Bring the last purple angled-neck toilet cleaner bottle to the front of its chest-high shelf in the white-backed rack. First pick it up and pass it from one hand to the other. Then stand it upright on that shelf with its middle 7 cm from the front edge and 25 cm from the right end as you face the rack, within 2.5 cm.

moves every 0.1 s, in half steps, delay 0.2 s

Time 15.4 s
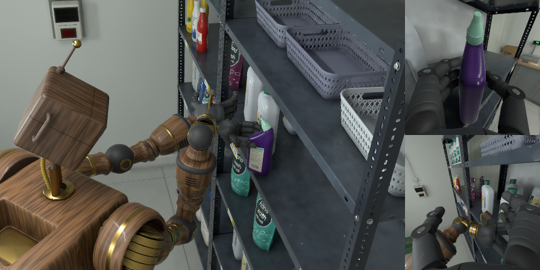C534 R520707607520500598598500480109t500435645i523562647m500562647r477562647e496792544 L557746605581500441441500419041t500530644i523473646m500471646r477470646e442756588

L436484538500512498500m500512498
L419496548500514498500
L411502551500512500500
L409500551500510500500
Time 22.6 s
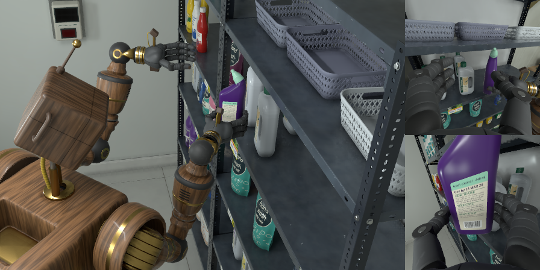C534 R534725604543500590590499457078t500451645i523546647m500546647r477546647e489804536 L495687637599500487487506401072t500546645i523456647m500456647r477456647e418763610

R550552424500534500500 L492494503502498500500
R552546424500536502500
R554540423500536502500
R554534423500538500500
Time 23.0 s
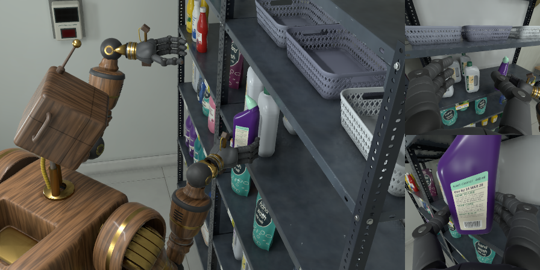C534 R545738587564500577577500436078t500451645i523546647m500546647r477546647e486816522 L490684640600500491491509401073t500546645i523456647m500456647r477456647e413761613

R554528423498540500500
R553520421500538500500
R553516421500538498500 L498498496
R554516425500538498500 L498500498
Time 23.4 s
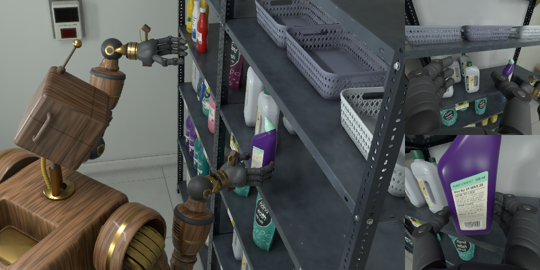C534 R558745570583501556556500417078t500451645i523546647m500546647r477546647e490823508 L491685640600500491491509401073t500546645i523456647m500456647r477456647e413761613

R552514428502538500500 L498500500
R552512428500540500500
R552512426500540500500
R549514422500540500500
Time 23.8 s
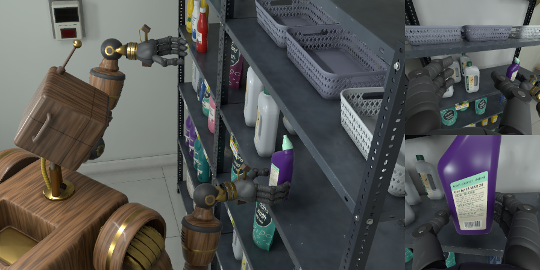C534 R570749552595500531531500405078t500451645i523546647m500546647r477546647e500824495 L491685640600500491491509401073t500546645i523456647m500456647r477456647e413762613

R549516418500538500500
R549516416500538500500
R545514416500540502500
R539512419500538502500
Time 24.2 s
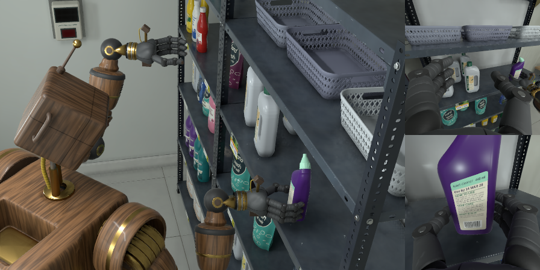C534 R581753535600500502502500400078t500451645i523546647m500546647r477546647e514820481 L491685640600500491491509401073t500546645i523456647m500456647r477456647e413762613

R534510426498534500500
R527508435498530500500
R520508443500526500500
R511510456500520500500
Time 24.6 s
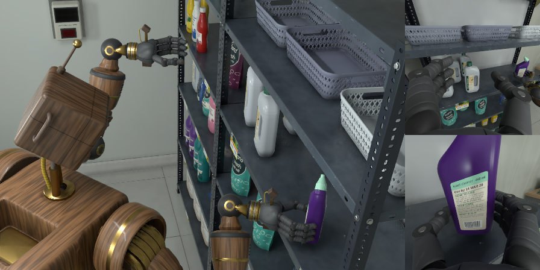C534 R590757517597500476476499403078t500451645i523546647m500546647r477546647e527811466 L491685640600500491491509401073t500546645i523456647m500456647r477456647e413762613

R507512471500514500500
R502506486500508498500
L496498498
hold
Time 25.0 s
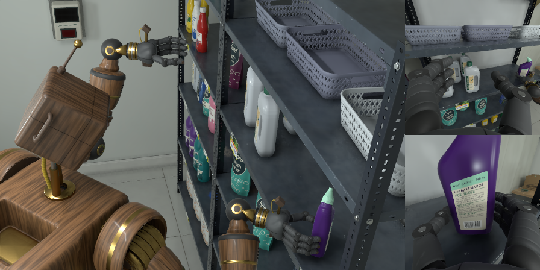C534 R593760509593500463463499407078t500451645i523546647m500546647r477546647e531806459 L491685640600501491491509401073t500546645i523456647m500456647r477456647e413762613

R498496498
hold
R500498500
R500508500
